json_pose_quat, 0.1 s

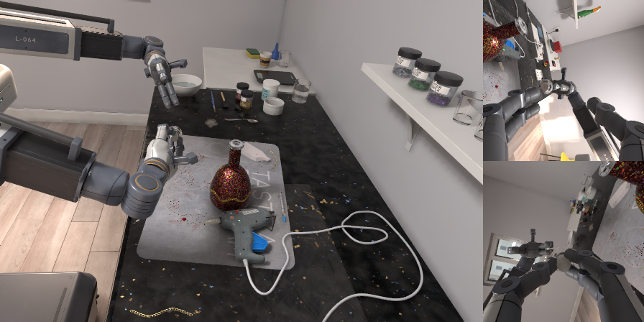R 588 19 227, 20 98 -8, 30 -14 -94, 6, tips 0 -15 145, 12 9 147, -12 8 147. L 568 161 288, 25 -96 -12, -24 -19 95, 61, tips 0 40 145, 12 -38 147, -12 -39 147. Camera 617 -738 690, 16 81 -56, 99 -11 11
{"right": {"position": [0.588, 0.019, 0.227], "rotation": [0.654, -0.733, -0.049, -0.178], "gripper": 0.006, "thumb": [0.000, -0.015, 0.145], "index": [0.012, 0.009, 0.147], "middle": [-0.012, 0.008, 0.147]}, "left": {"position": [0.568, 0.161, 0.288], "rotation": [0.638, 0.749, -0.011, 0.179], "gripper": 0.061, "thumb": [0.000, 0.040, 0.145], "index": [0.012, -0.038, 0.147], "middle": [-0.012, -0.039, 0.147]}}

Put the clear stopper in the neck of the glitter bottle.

{"right": {"position": [0.585, 0.015, 0.242], "rotation": [0.714, -0.678, -0.033, -0.174], "gripper": 0.000, "thumb": [0.000, -0.002, 0.140], "index": [0.012, -0.003, 0.142], "middle": [-0.012, 0.001, 0.143]}, "left": {"position": [0.571, 0.121, 0.281], "rotation": [0.638, 0.749, -0.010, 0.179], "gripper": 0.062, "index": [0.012, -0.039, 0.147]}}
